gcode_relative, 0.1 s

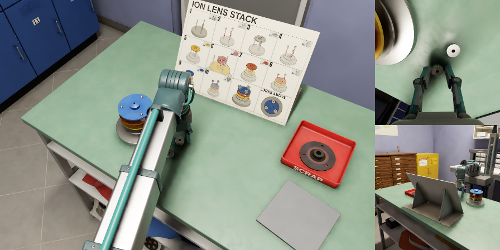R 740 243 36, 0 0 -100, 74 -67 0, 36. Camera 273 -124 845, 50 36 -78, 55 -83 -3

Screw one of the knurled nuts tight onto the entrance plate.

G4 P0
